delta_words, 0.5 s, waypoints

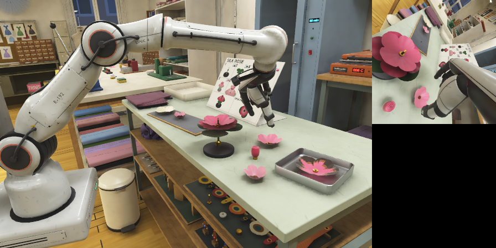R 244 283 818, 33 94 10, -27 -1 96, 69, tips 21 5 177, 21 128 178, 9 62 106, -14 57 93, -30 55 85. Base. Camera 398, -2 34 94, 100 6 0

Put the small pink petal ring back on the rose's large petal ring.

R right 35 down 52 away 6 cw 1 tipright 2 close 4t500503500i500499500m500500499r500500500l500500499 B500500500
